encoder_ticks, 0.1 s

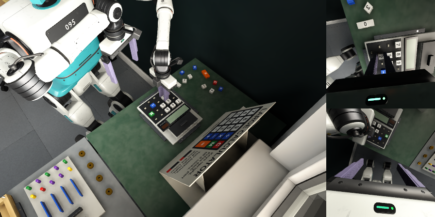R joints 110 12 -86 97 -69 96 -93, 373 8 254, 0 0 -100, 0 -100 0, 128. L joints 95 22 -110 87 -85 72 136, 493 97 36, 0 0 -100, 96 -29 0, 23. Torso joints 292. Base. Camera 830 -403 905, -30 43 -85, 85 52 -3
3305,2190,1073,3156,1264,3137,987,128,3124,2303,799,3034,1085,2870,3594,23,292,0,0,2048

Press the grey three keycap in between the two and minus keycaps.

3305,2190,1073,3156,1264,3137,987,128,3135,2306,805,3039,1092,2881,3594,33,292,0,0,2048
